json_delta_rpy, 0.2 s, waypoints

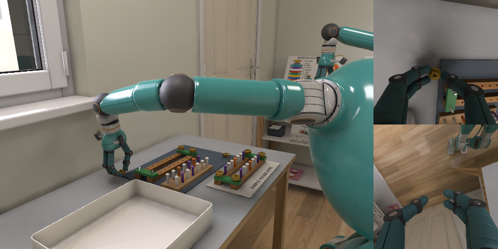R 347 -348 245, 0 0 -100, 0 100 0, 30, tips 0 -24 145, 12 23 147, -12 23 147. L 536 561 40, 5 -16 -99, 31 -94 17, 18, tips 0 18 145, 12 -17 146, -12 -17 146. Base. Camera -333 922 445, 78 -57 -27, -60 -80 -2

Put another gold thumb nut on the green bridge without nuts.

{"right": {"position": {"x": -0.1, "y": 0.0, "z": 0.0}, "thumb": {"thumb_x": 0.0, "thumb_y": 0.0, "thumb_z": -0.3}, "index": {"index_x": 0.0, "index_y": -0.1, "index_z": -0.5}, "middle": {"middle_x": 0.0, "middle_y": -0.1, "middle_z": -0.5}}, "left": {"position": {"x": -0.1, "y": 0.6, "z": -0.2}, "grip": 0.02, "thumb": {"thumb_x": 0.0, "thumb_y": -4.0, "thumb_z": -1.1}, "index": {"index_x": 0.0, "index_y": 4.0, "index_z": -1.2}, "middle": {"middle_x": 0.0, "middle_y": 3.1, "middle_z": -0.9}}}
